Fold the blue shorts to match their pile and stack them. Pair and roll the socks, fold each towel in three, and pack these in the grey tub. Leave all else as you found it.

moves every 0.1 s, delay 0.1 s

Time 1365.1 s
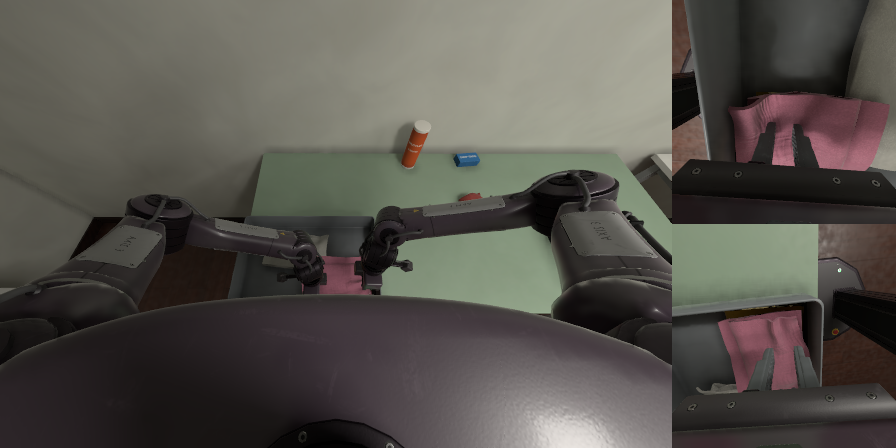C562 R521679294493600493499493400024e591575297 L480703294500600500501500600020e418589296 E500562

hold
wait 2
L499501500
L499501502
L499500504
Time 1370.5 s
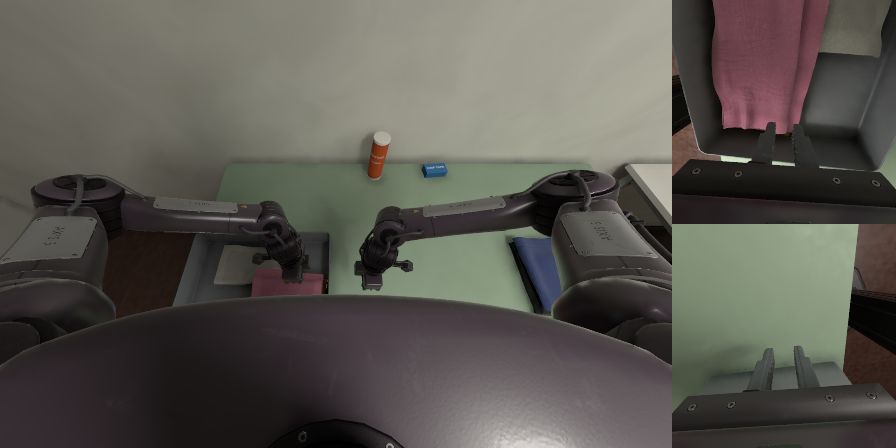C562 R521679294493600494499494400024e595575299 L471680299508600494502506600020e404574297 E500562

R500500499 B525439500
B524441499
B522444499
B520449500
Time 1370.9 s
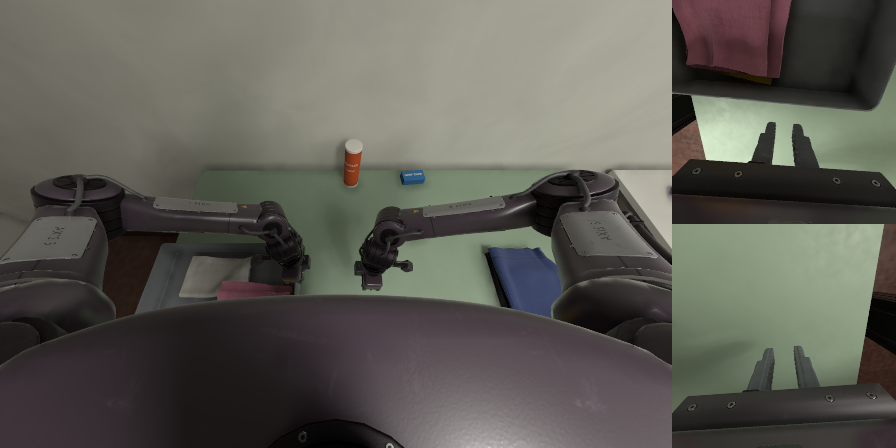C562 R521679294493600494499494400024e594575298 L470680299507600494502506600020e403574296 E500562

B518455500
B516461500
B513468500
B510476500
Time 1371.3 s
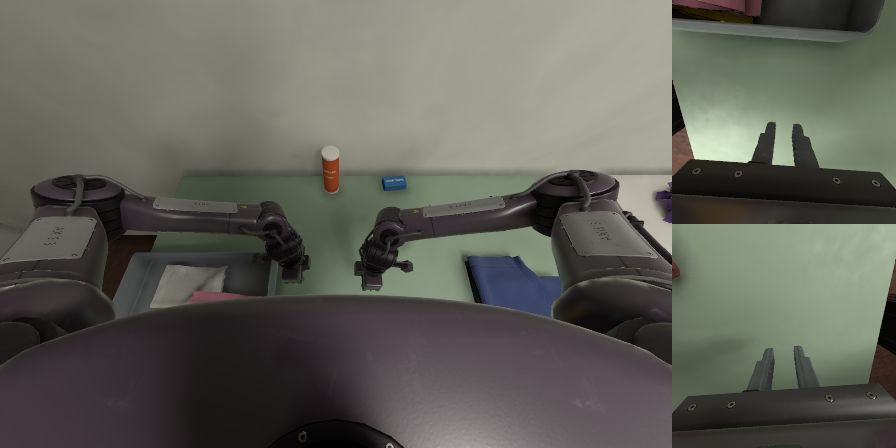C562 R520679294493600494499494400024e591575298 L470680299507600494502506600020e401574295 E500562

B506484500
L498499498500500500500 B503493500
hold
hold
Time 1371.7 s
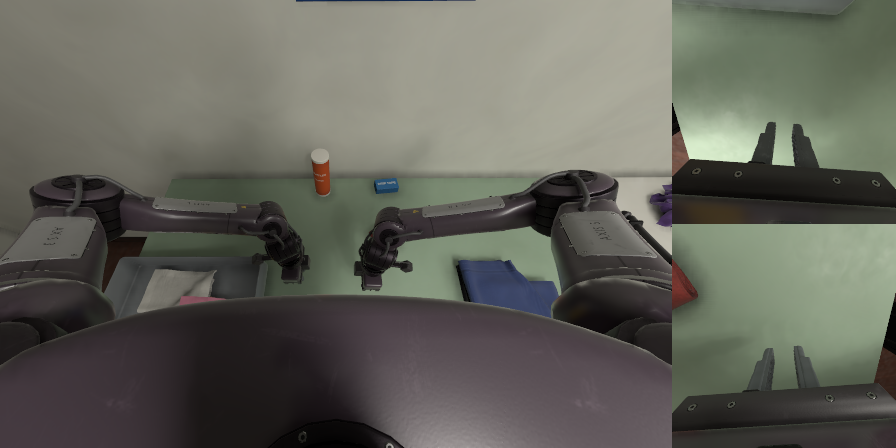C562 R520679294493600494499494400024e589575297 L470680298507600494502506600020e399574294 E500562

hold
hold
hold
hold
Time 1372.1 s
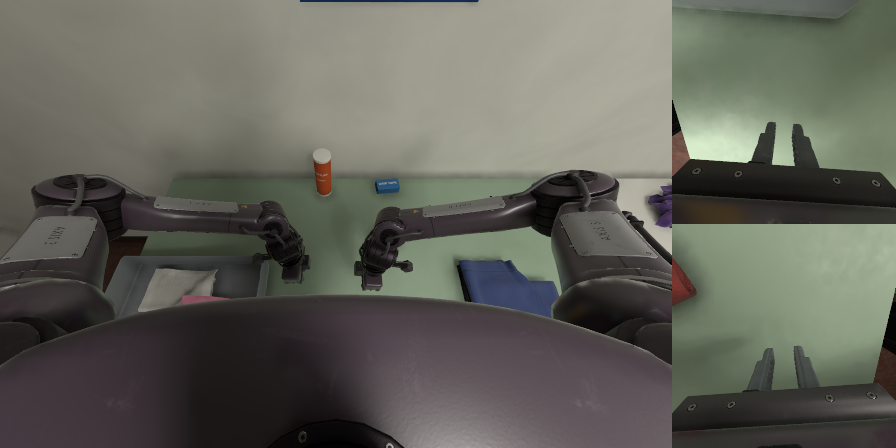C562 R521679294493600494499494400024e591575297 L471680299507600494502506600020e401574295 E500562

hold
hold
hold
R503500504500504500540
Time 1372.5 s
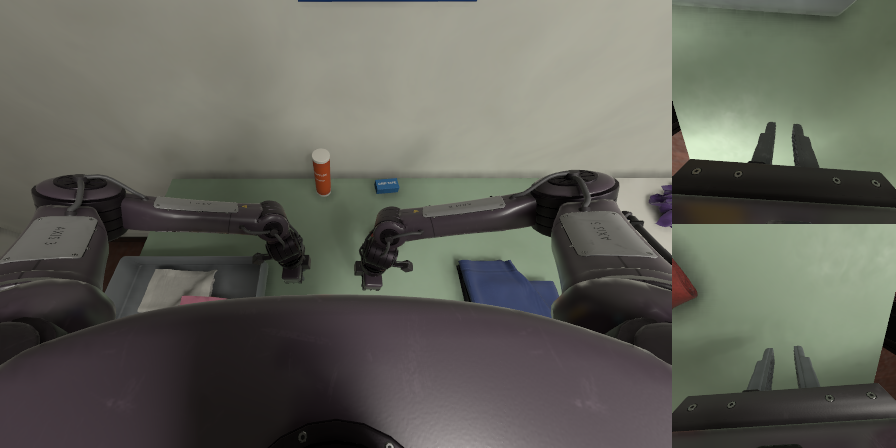C562 R521679294493600494499494400024e591575297 L471680299507600494502506600020e401574295 E500562

R508501510500508499540
R512501515500512499540
R514502519500515499540
R514502520501517499540
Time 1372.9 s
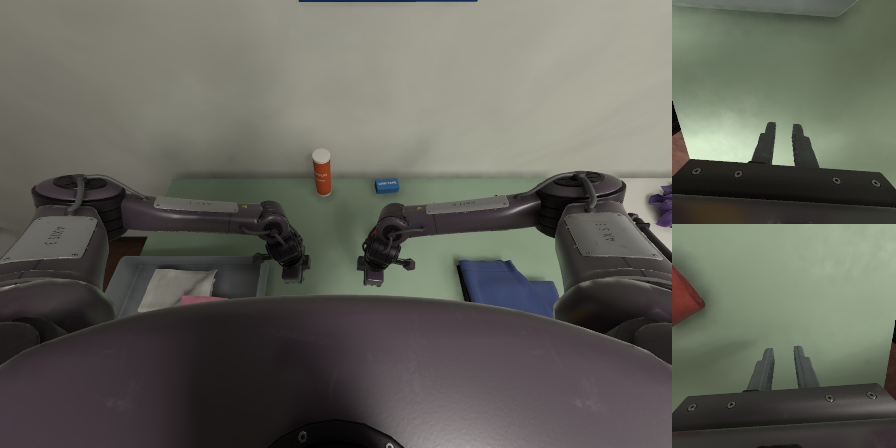C562 R525680299494600495484494401035e594574296 L471680299507600494502506600020e401574295 E500562

R515502520501517498540
R514502520500517499540
R515502521500518499540
R515501521501518498540
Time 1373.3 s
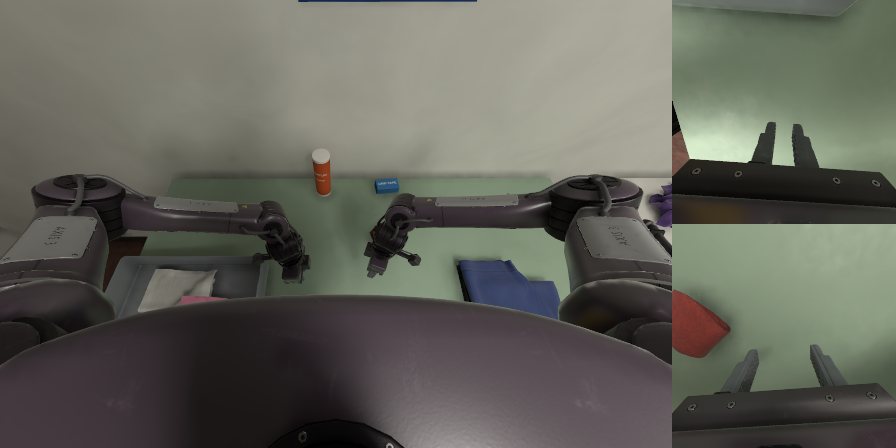C562 R531681309494600496459494409077e597574293 L471680299507600494502506600020e401574295 E500562

R514501520501517498500
R514502520500517499500e500498501
R515502520500518499500
R515501521501518498500
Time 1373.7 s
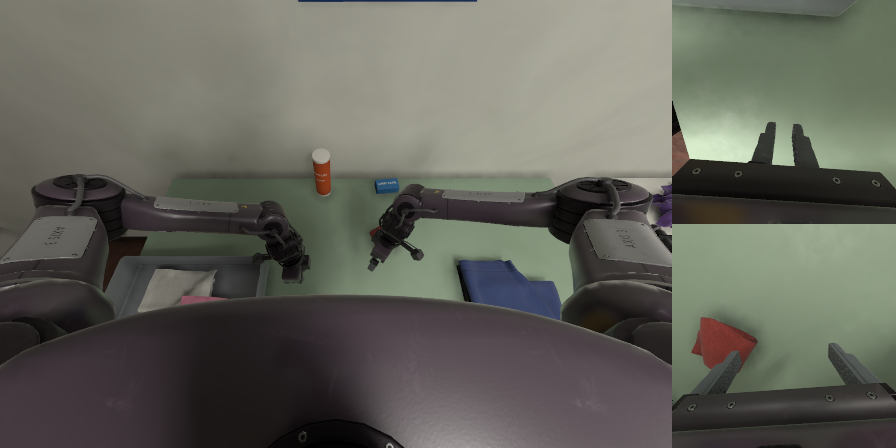C562 R537682318496600498436496423110e598574293 L470680299507600494502506600020e401574295 E500562

R514502520501517498500
R514502520500517499500
R514502520500517499500
R514501520501517498500
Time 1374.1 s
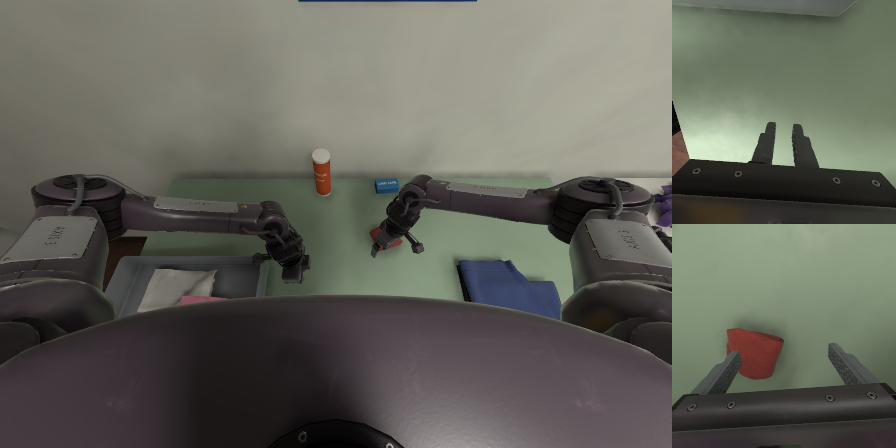C562 R544683328498600499418498443110e598574293 L470680299507600494502506600020e401574295 E500562

R513501519501516498500
R511501515500512499500
R508501510500508500500
hold
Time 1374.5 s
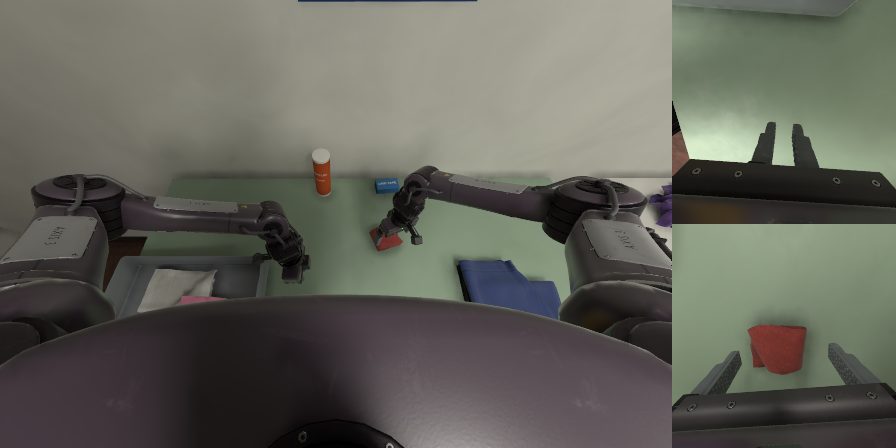C562 R549684335500600500408500462110e597575293 L470680299507600494502506600020e401574295 E500562

hold
hold
hold
R499503502501501500500
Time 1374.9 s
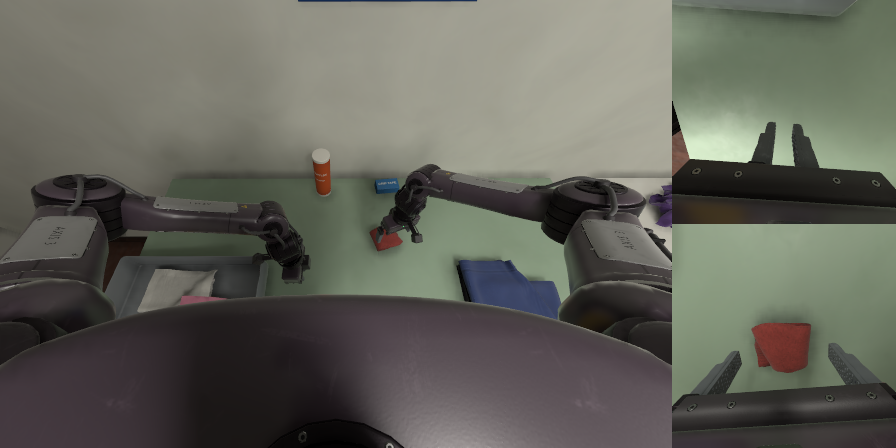C562 R550684336500600500407500464110e597575293 L470680299507600494502506600020e401574295 E500562

R499508506501502500500
R498512508502503500500
R498515510502503500500
R498517510502503500500e485507506
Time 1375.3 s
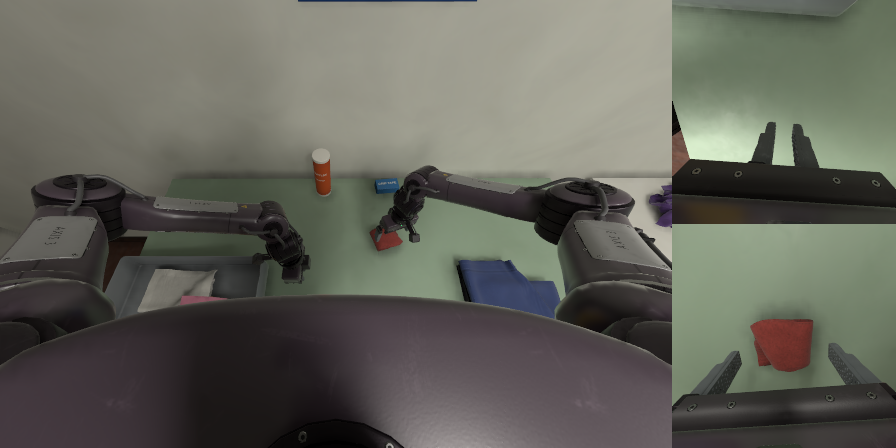C562 R549689339500600502406500467110e593578294 L470680299507600494502506600020e401574295 E500562

R498517510503503501500
R498516510503504501500
R499516510502504501500
R499513508
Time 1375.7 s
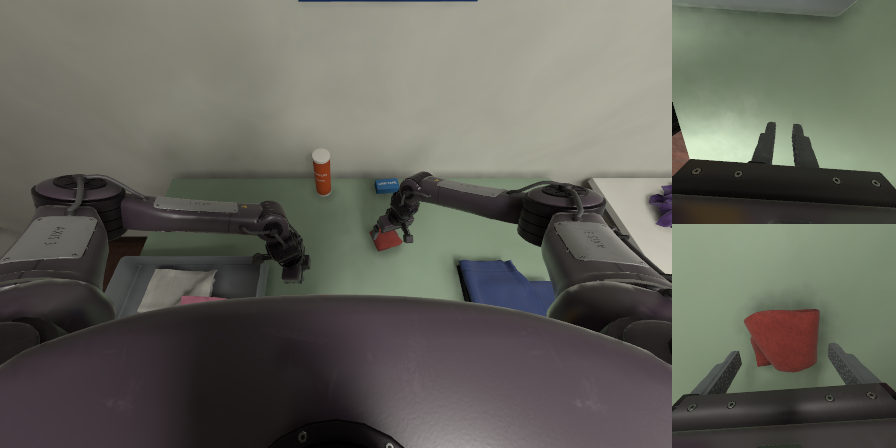C562 R548696344499600505404500472110e588582295 L471680299507600494502506600020e401574295 E500562

R499508505502501500500
R499503502
hold
hold
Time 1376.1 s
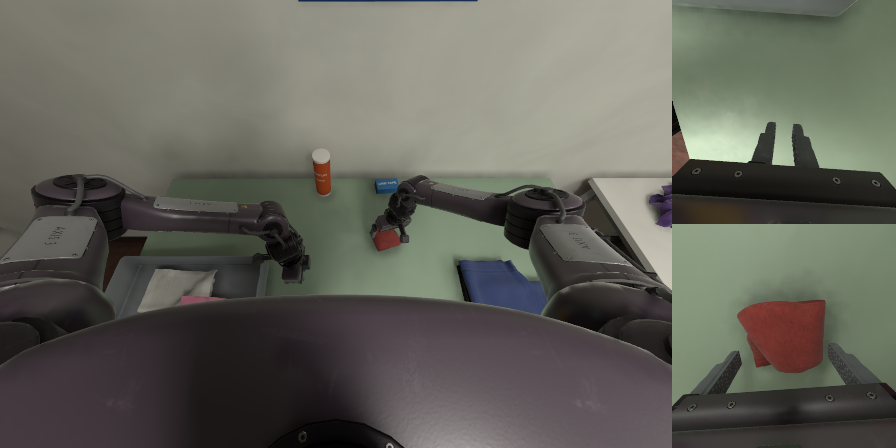C562 R548700346499600507404501473110e586584295 L471680298507600494502506600020e401574295 E500562

hold
R500501499
R500503499
R500504499
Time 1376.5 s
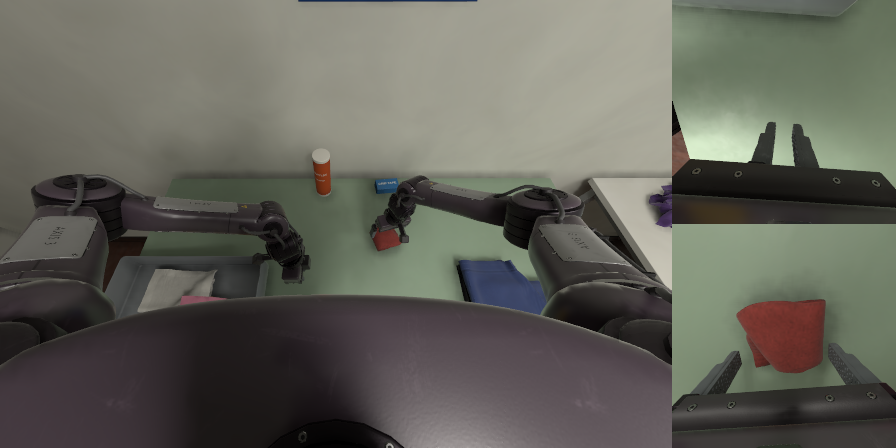C562 R548701346499600507404501473110e585584295 L470680298507600494502506600020e401574295 E500562

R500505499
R500505499
R500505499
R500505499
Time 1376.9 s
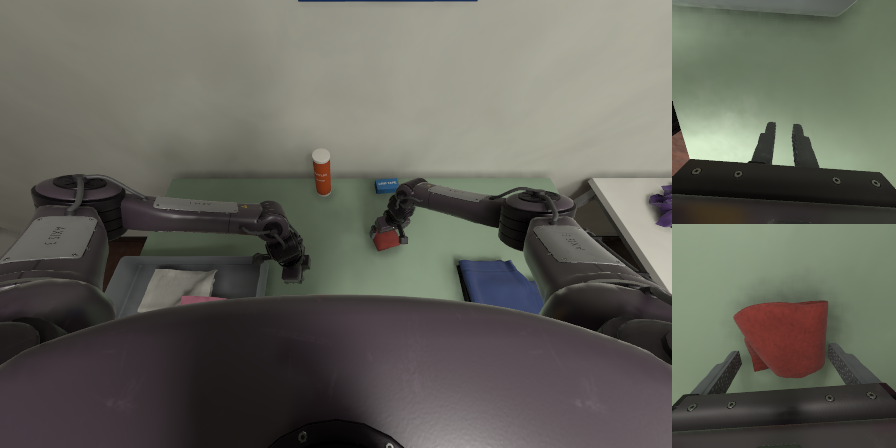C562 R548703347499600507404501473110e584585295 L470680298507600494502506600020e401574295 E500562

R499505499499500501500
R500504500
R500504500500500500500
R500505499
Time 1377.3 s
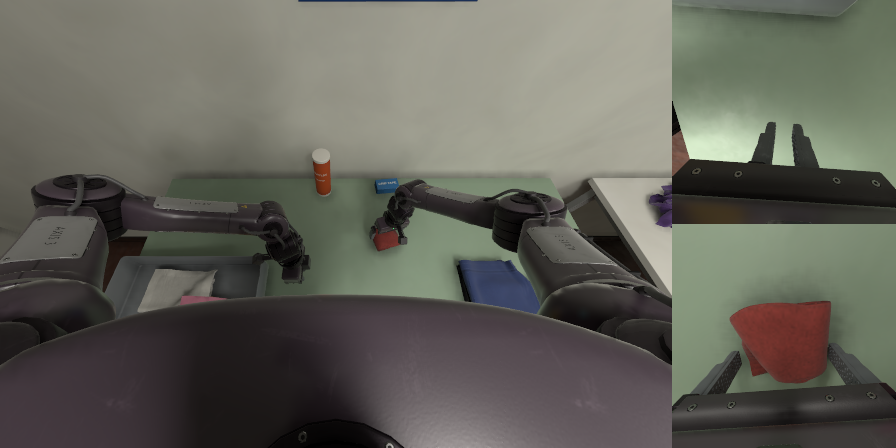C562 R548706347498600506404500473110e581587295 L471680298507600494502506600020e401574295 E500562

R500505499
R500504499
R500504499
R500505499
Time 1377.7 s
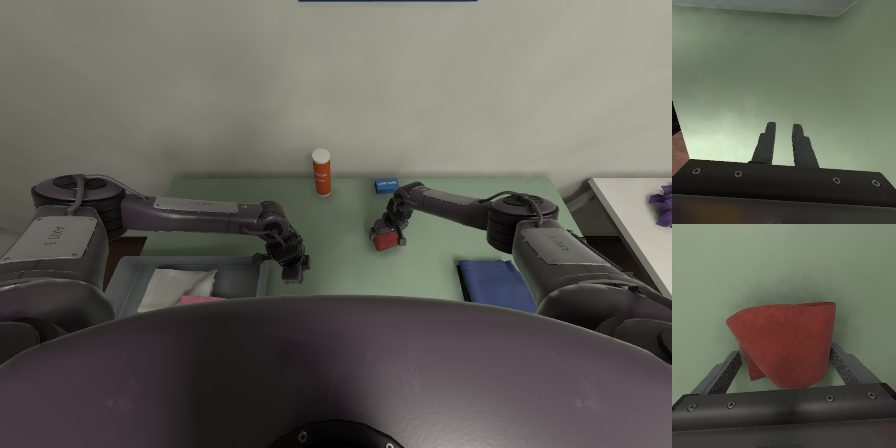C562 R548708347498600506404500473110e580588295 L471680298507600494502506600020e401574295 E500562

R500505499
R500504499
hold
hold
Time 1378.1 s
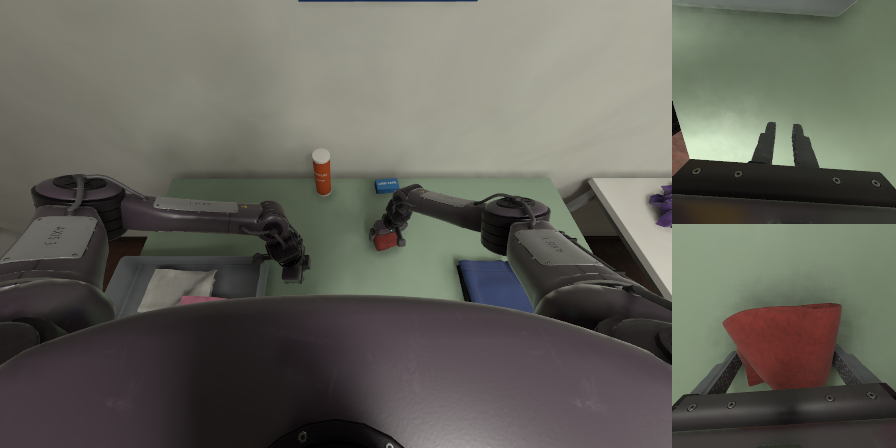C562 R548710347498600506404500473110e578590295 L471680299507600494502506600020e401574295 E500562

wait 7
R500499498500500500497
hold
R500499499
hold
R500499499500500500497
hold
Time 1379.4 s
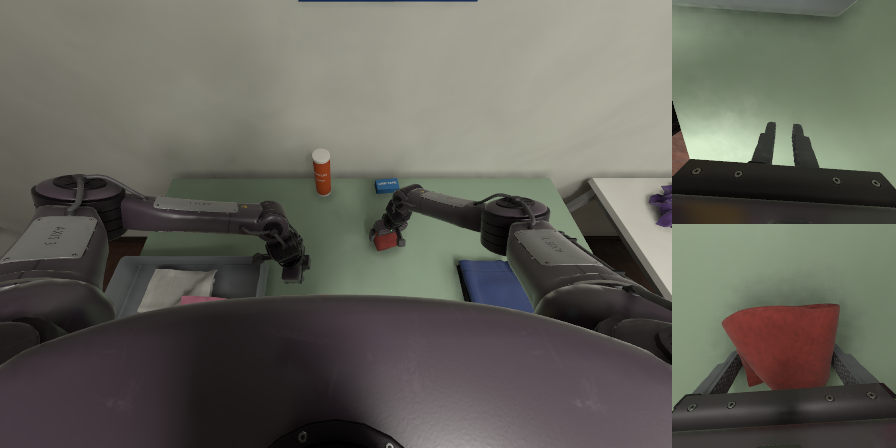C562 R548710347498600506404500473104e578590295 L471680299507600494502506600020e401574295 E500562

R500499499501500500497
hold
R500499498500500500497
hold
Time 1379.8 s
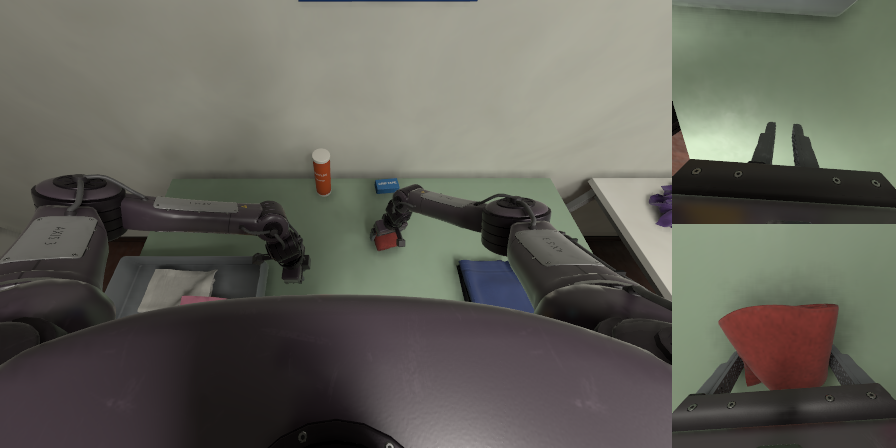C562 R548710347498600507404500473098e578590295 L471680299507600494502506600020e401574295 E500562

R500499499500500500497
R500499499
R500499499500500500497
hold
